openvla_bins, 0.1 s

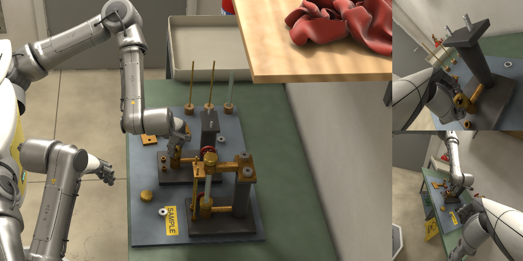R -279 146 1544, -5 73 68, 70 -46 55, 104, tips 9 -10 133, 25 112 135, 7 113 135, -11 113 131. L -65 57 1932, -5 73 68, -30 64 -71, 30, tips 14 -25 134, 26 -72 136, 7 -72 135, -11 -46 60. Base. Camera 1472, 5 -73 -68

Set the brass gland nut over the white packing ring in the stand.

128 128 128 128 128 128 255 128 128 128 128 128 128 128 128 128 128 128 128 128 129 129 128 128 128 38 128 128 128 128 128 128 128 128 128 128 128 128 128 128 128
